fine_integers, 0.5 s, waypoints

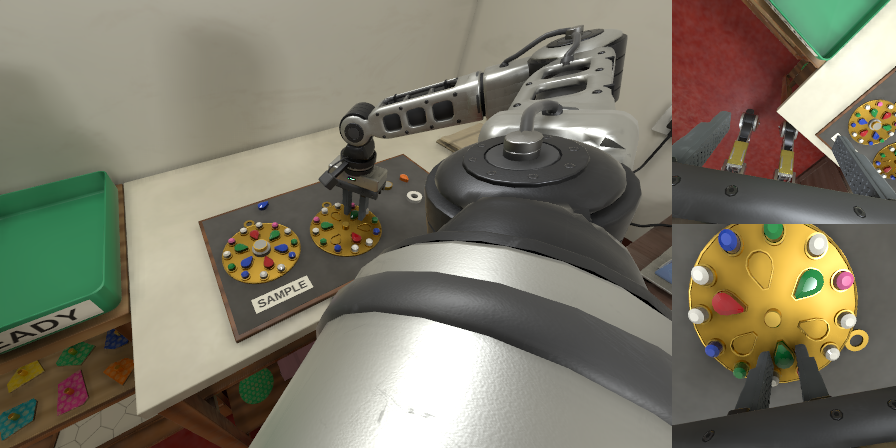R 284 -508 809, 0 0 -100, 100 0 0, 26. L 462 -13 1089, 0 0 -100, 0 -100 0, 110. Base. Head -60 45. Camera 81 -70 1250, 35 -61 -71, -87 -50 0
28398,-50800,80872,22236,22174,7,2559,46246,-1251,108885,-31415,-1,4,11000,0,0,0,-10466,7872

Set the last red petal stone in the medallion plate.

25615,-52728,83861,24812,19245,-23,3159,46248,-1251,108894,-31415,-2,1,11000,-3,-1,1,-10455,7870
